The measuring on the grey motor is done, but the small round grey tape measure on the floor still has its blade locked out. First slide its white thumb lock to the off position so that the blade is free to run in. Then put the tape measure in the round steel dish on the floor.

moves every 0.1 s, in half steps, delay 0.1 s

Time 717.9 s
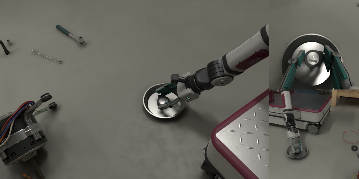C553 R515705394433573514507487599052e593585361

hold
hold
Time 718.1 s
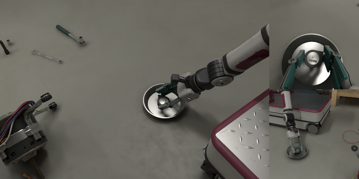C553 R515705394433573514507487599052e593585361

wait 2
R500498500500500500516
hold
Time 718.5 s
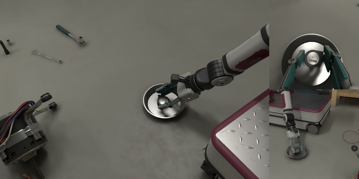C553 R515705394433573514507487599052e593585361

hold
hold
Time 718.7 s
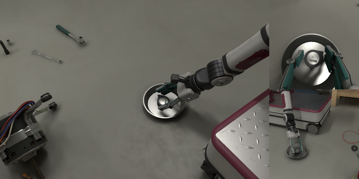C553 R515705394433573514507487599067e593585361

R502492499
R503482498499500498500
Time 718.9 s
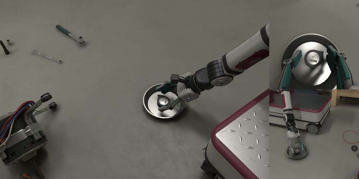C553 R515705394433573514507487599068e593585361

R507462500499502498540
R513432498500502500540
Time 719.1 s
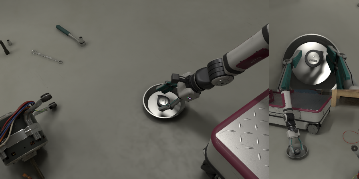C553 R516704394434574514507487599068e594584361

R524412495500500500540
R533408494498498501540
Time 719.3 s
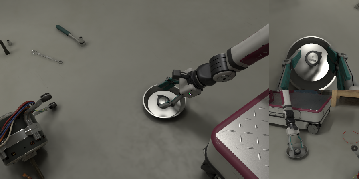C553 R517697394434574515508487599079e601580362

R537416493498498501519
R531442492
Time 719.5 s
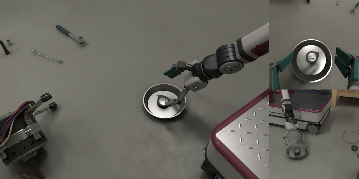C553 R522685393434574515507487599113e614570363

R521466492
R509484496
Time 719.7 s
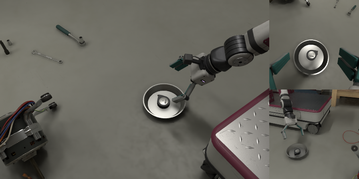C553 R525680392434574514507487599120e618567363

hold
R500498500
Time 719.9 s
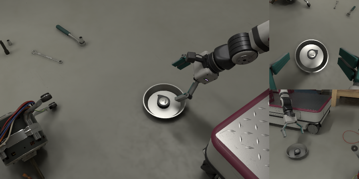C553 R525679392434574514507487599120e618567363

hold
hold
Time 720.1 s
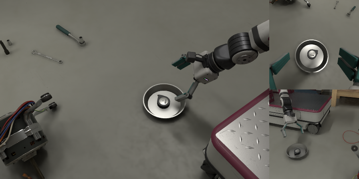C553 R525679392434574514507487599120e618566363

hold
hold
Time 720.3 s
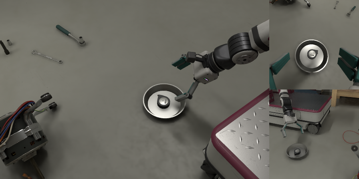C553 R525679392434574514507487599120e618566363

hold
hold
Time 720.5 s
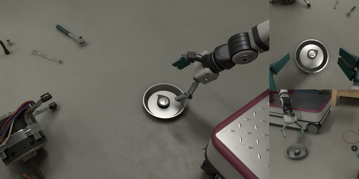C553 R525679392434574514507487599120e617566363

hold
hold
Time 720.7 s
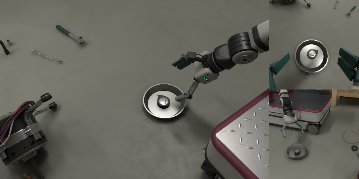C553 R525679392434574514507487599120e617566363

hold
hold
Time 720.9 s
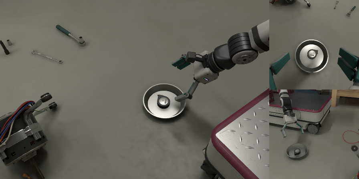C553 R525679392434574514507487599120e617566363

done
